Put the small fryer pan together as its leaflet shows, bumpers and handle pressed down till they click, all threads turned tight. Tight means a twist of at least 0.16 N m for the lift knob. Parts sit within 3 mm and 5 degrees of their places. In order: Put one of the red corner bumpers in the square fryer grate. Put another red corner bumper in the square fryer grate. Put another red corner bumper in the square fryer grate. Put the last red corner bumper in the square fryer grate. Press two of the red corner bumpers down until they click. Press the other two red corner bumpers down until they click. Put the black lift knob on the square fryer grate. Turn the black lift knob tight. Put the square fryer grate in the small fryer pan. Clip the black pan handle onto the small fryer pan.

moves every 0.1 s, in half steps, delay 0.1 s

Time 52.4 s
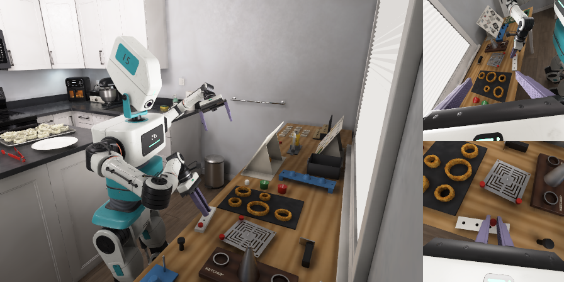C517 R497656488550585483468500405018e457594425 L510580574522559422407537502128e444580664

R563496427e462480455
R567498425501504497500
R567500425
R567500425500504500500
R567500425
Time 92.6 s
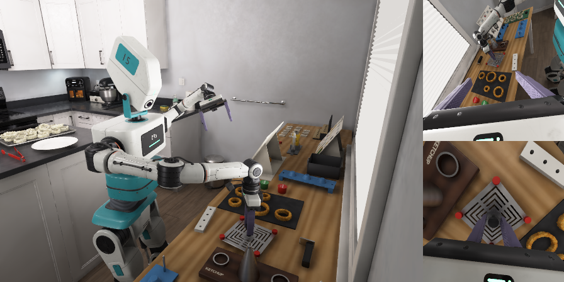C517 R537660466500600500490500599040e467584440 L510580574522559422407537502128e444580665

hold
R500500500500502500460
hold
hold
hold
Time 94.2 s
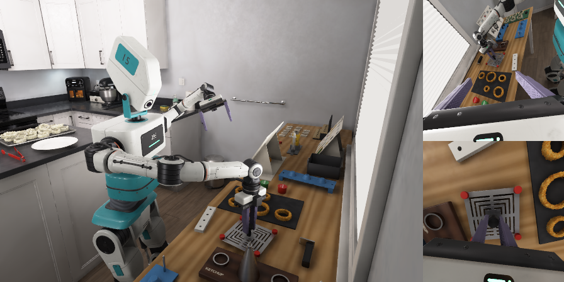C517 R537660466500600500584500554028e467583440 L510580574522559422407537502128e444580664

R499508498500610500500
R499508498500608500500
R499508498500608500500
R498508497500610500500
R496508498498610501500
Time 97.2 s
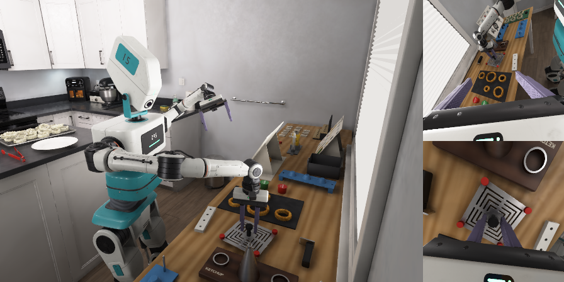C517 R537660466500600500401500515040e468579441 L510580574522559422407537502128e444580665

R500500500500390500500
R500500500500392500500
R500500500500392500500
R500500500501390502500
R500500500501390502500
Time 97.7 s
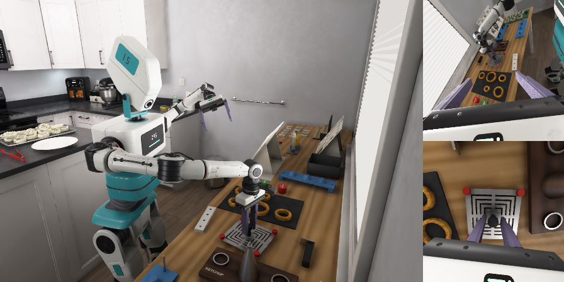C517 R537660466500600499436499423040e467581441 L510580574522559422407537502128e444580665

R500500500500392500500
R500500500502392499500
R500500500503392501500
R500502500501392502500
R501500502500390500500
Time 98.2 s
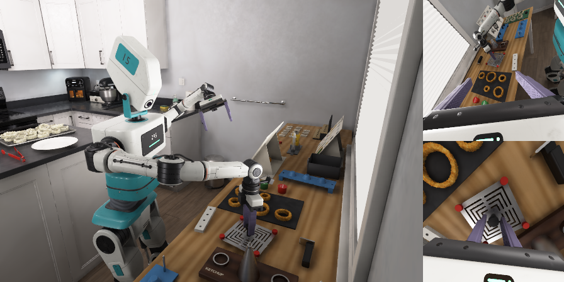C517 R537660466500600500533500406040e467582440 L510580574522559422407537502128e444580665

R500500500500390500500
R499500498500392500500
R500500500501392502500
R500500500501390502500
R500500500500390500500
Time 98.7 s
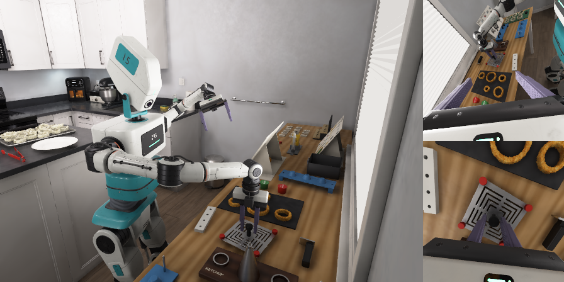C517 R537660466500600500598500479040e467583440 L510580574522559422407537502128e444580665

R500500500500392500500
R500500500501392502500
R500502500501392502500e501496502
R501500502500390500500
R500498500500390500500
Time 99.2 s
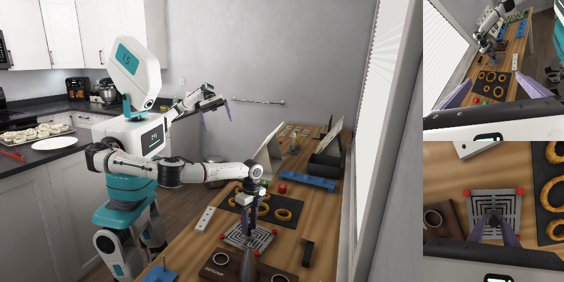C517 R537661466499600500568500573040e467584440 L510580574522559422407537502128e444580665

R500500500500392500500
R500502500500400500500
R500500500500436500500
hold
R500500500
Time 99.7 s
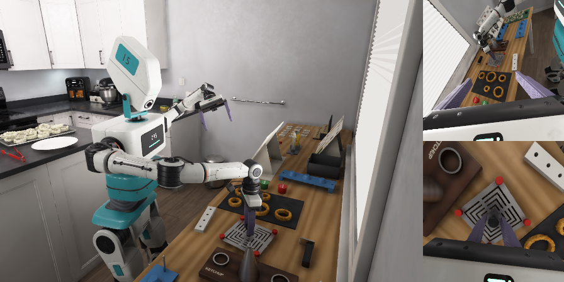C517 R537660466500600500486500599040e467584440 L510580574522559422407537502128e444580664

R500500500500500500500
hold
hold
R500500500500500500460
hold
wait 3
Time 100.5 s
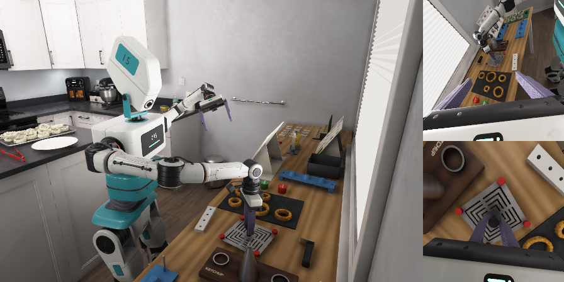C517 R537660466500600500484500599029e467584440 L510580574522559422407537502128e444580664

hold
R500500500500508500500
R500502500500546500500
R500504500500586500500
R500506500500606500500
R500508500500610500500
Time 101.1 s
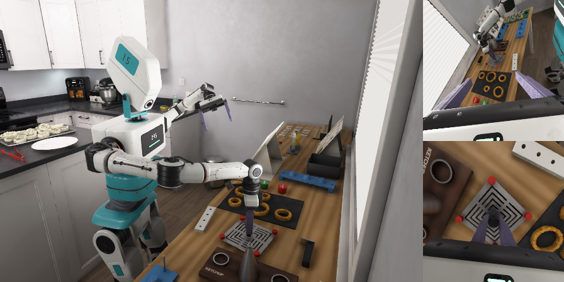C517 R537660466500600500518500598028e467584440 L510580574522559422407537502128e444580664

R500508500500608500500
R499508498500608500500
R499508498500610500500
R499508498498610501500
R499508498498608501500
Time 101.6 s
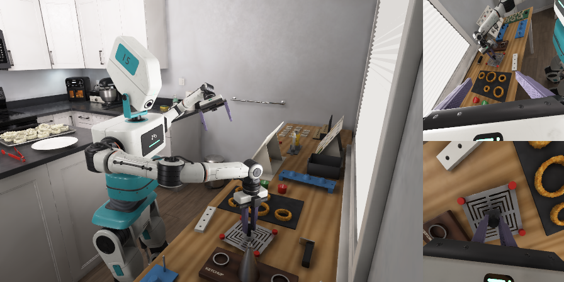C517 R537660466500600500594500535028e467584440 L510580574522559422407537502128e444580664

R499508498499608498500e501494497
R499508498500610500500e499494498
R499508498500610500500
R497508499498608501500
R497508499498608501500
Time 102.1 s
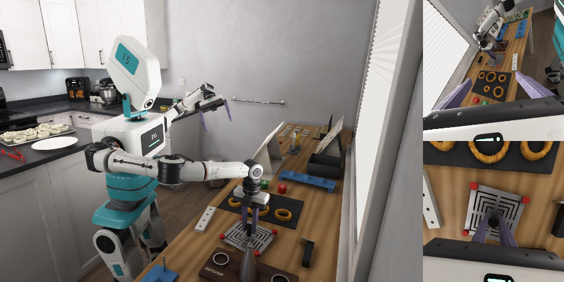C517 R537660466500600500579500438028e468583441 L510580574522559422407537502128e444580665

R497510499500610500500
R497510499499610498500
R497510499498608501500
R497510499498608501500
R497510499498608501500
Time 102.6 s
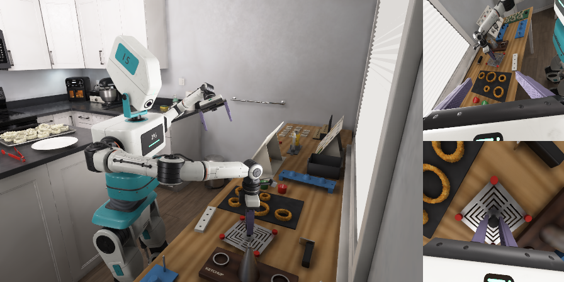C517 R537661466500600500488500401028e467582441 L510580574522559422407537502128e444580665

R497510499498610501500
R497510499498610501500
R498510501498608501500e502492503 Le499500498
R498508501500608500500
R498508501500610500500
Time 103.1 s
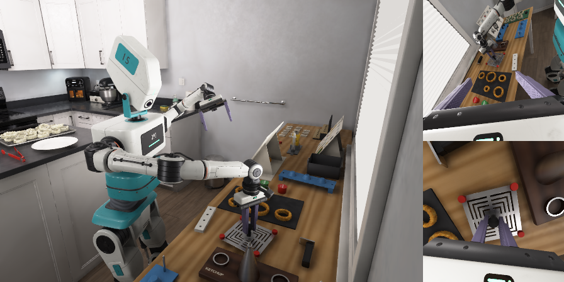C517 R537661465500600500409500459028e468581441 L510580574522559422407537502128e444580665

R498506501500610500500
R498504501500608500500
R498504501500608500500
R498502501500602500512
R500502500500564500500
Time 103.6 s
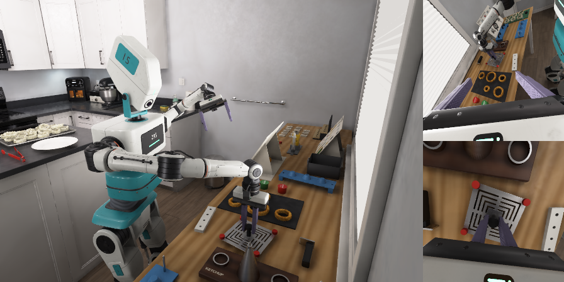C517 R537661465500600500418500557028e468579441 L510580574522559422407537502128e444580665

hold
hold
R500500500500492500500
R501500502500454500500
R500500500500414500500
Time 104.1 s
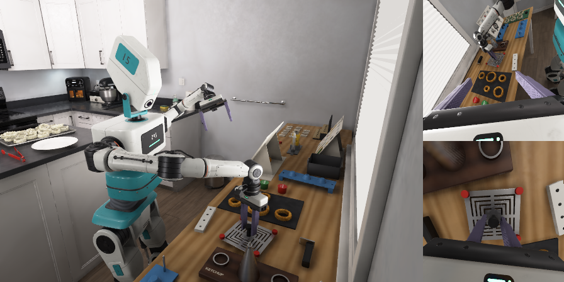C517 R537661466500600500435500576040e468579441 L510580574522559422407537502128e444580665

R500500500500394500500
R500500500500392500500
R500500500501392502500
R500500500501390502500
R500500500500390500500
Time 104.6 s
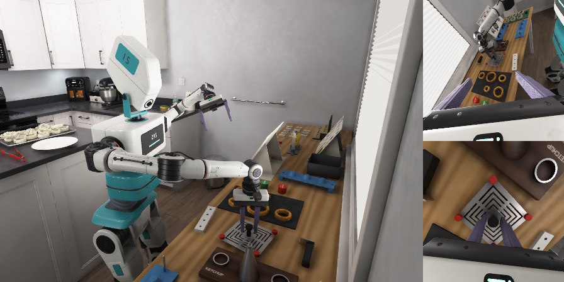C517 R537661466499600500400499494040e468580441 L510580574522559422407537502128e444580665

R500500500500392500500
R500500500500392500500
R500500500500390500500
R499500498500390500500
R500500500501392502500
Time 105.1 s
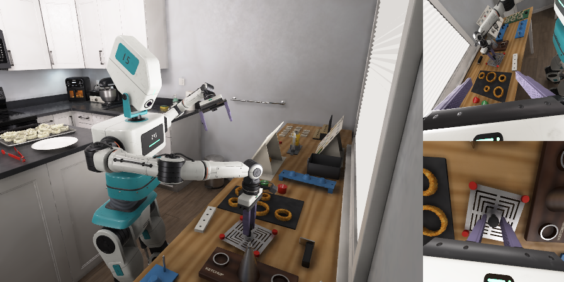C517 R537661466500600499454499411040e468582441 L510580574522559422407537502128e444580665

R500500500501392502500
R501500502502392499500
R500500500502390499500
R500500500501390502500
R500500500501392502500
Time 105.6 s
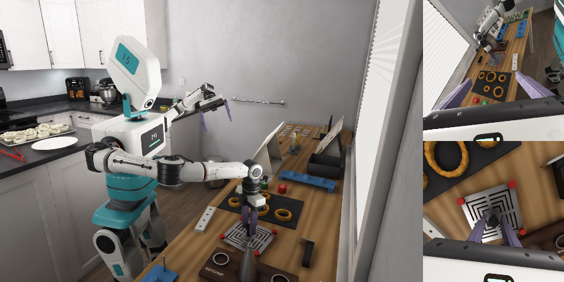C517 R537661466500600500552500415040e467583440 L510580574522559422407537502128e444580665

R500502500500392500500
R500502500500392500500
R500500500500390500500
R500500500501390502500
R500500500501392502500
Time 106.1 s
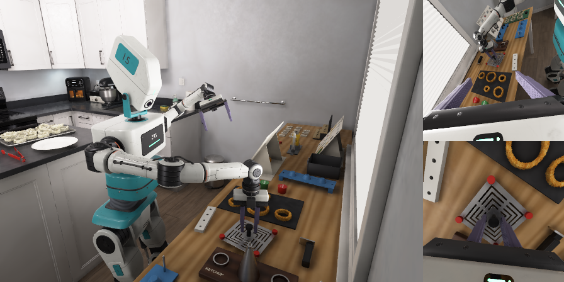C517 R537661466500600500600500501040e467584440 L510580574522559422407537502128e444580665

R501500502500392500500
R500500500500390500500
R500500500500390500500e503492501
R500500500500392500500
R500498500500392500500
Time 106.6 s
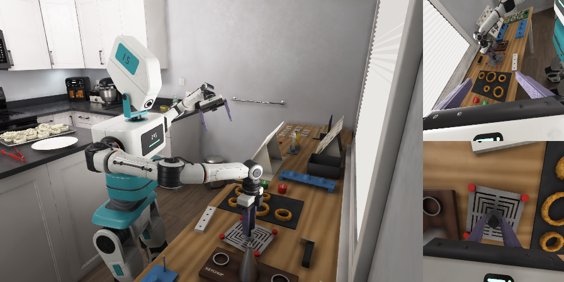C517 R537661466500600500551500586040e467584440 L510580574522559422407537502128e444580665

R499500498501398502500
R500500500501436502500
R500500500500478500500
R500500500
hold
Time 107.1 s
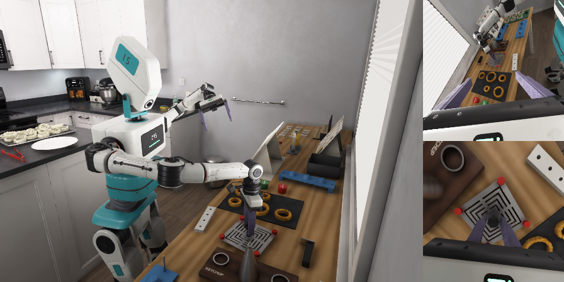C517 R537661466500600500484500599040e467584440 L510580574522559422407537502128e444580664

R500500500500500500460
hold
hold
hold
R500500500498508501500
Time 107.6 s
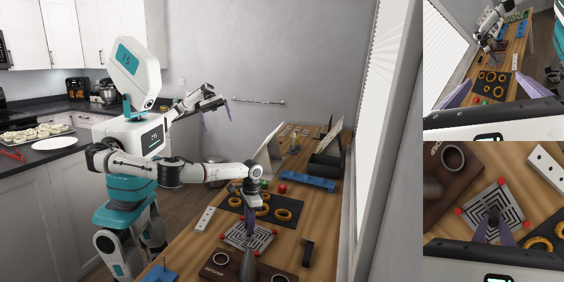C517 R537661466500600500484500599028e467584440 L510580574522559422407537502128e444580664

R500502500500544500500
R500504500500582500500
R500506500500600500500
R500508500500602500500
R500510500498602501500
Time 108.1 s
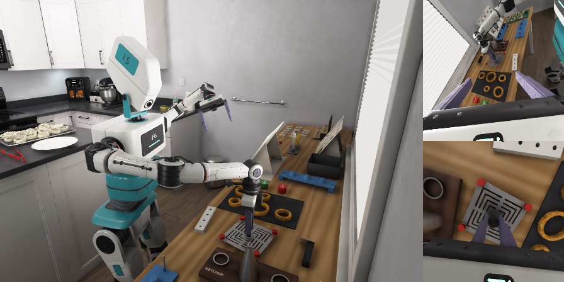C517 R537661466500600500543500590028e467584440 L510580574522559422407537502128e444580664

R500512500498604501500
R499512498499604498500
R499514498499604498500
R499514498500602500500
R499514498500602500500
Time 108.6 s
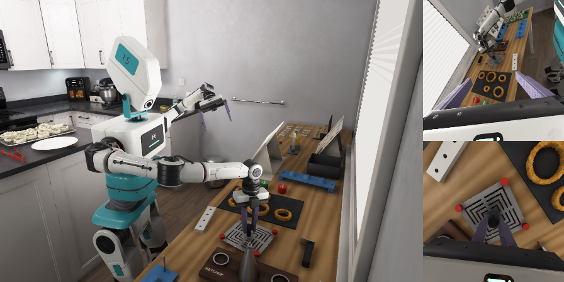C517 R537661466500600500599500515028e467584440 L510580574522559422407537502128e444580665

R499514498500604500500
R499514498500604500500
R497514499500602500500
R497514499500602500500
R497514499498604501500
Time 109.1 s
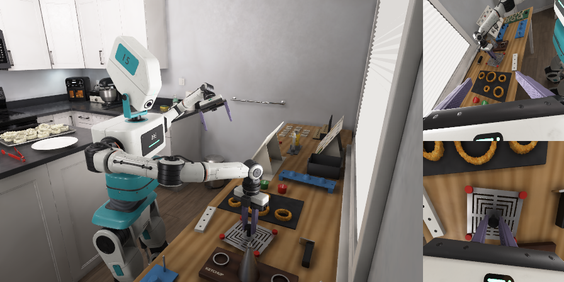C517 R537661466500600500568500427028e467583441 L510580574522559422407537502128e444580664

R497514499498604501500e501496502
R497514499500604500500
R497514499500602500500
R497514499498602501500
R497514499498600501500
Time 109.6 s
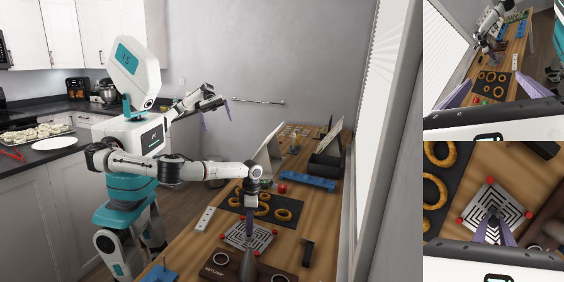C517 R537661466500600500478500402028e467582441 L510580574522559422407537502128e444580665

R497514499500584500500
R497514499501566502500
R498514501499558503500
R498514501498556501500
R498514501500556500500
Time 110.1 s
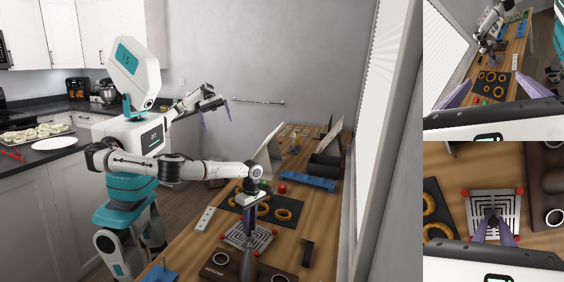C517 R537661466500600500421500439028e468582441 L510580574522559422407537502128e444580665

R498514501501552502500
R497512499501534502500
hold
hold
hold
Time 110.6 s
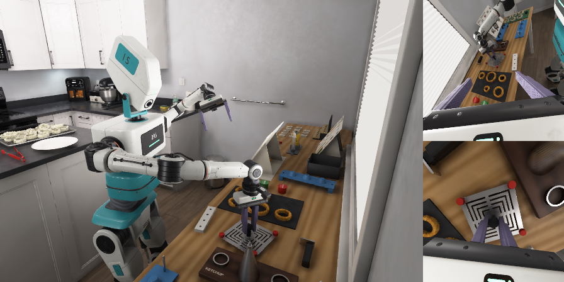C517 R537661466500600500406500465028e468581441 L510580574522559422407537502128e444580665

R499506498
R499500498500502500518
hold
R499498498
hold
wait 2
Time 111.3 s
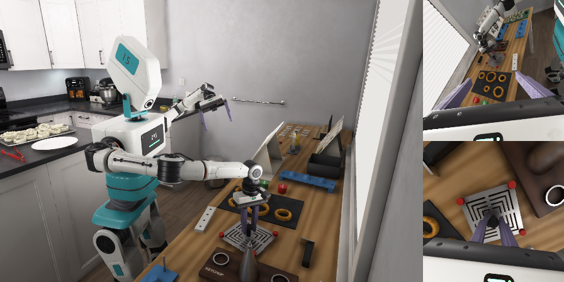C517 R537661466500600500406500466043e467581440 L510580574522559422407537502128e444580665

R500500500500492500500
R500500500500458500500
R500502500501420502500
R500502500501402502500
R500500500500398500500
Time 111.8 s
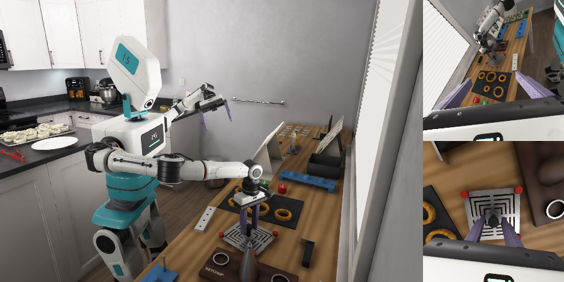C517 R537661465500600500421500438046e467582441 L510580574522559422407537502128e444580665

R500500500500396500500
R500500500500398500500
R500500500500398500500
R500500500500404500500
R503502501501440495500
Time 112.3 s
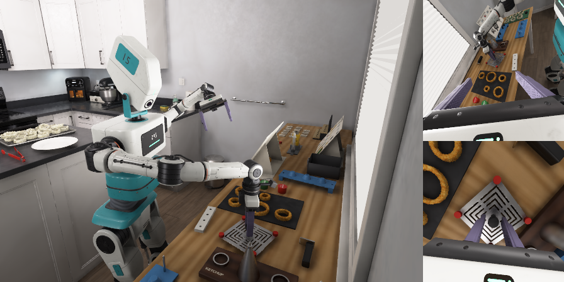C517 R537661465500600500506500400046e467583440 L510580574522559422407537502128e444580665

R503502501503480486500e481492465
R502500499508498479500
R502498499511500472500
R504500500512500469500
R505498501510500470500
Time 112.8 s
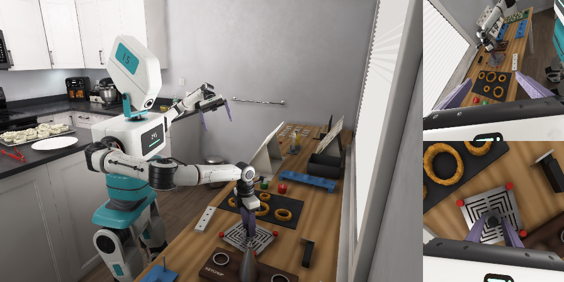C517 R538661465515599505532500405046e461582430 L510580574522559422407537502128e444579665

R504500502510502470500
R504500502510502470500
R504500502510500470500
R504498502511500468500
R503498501511500468500
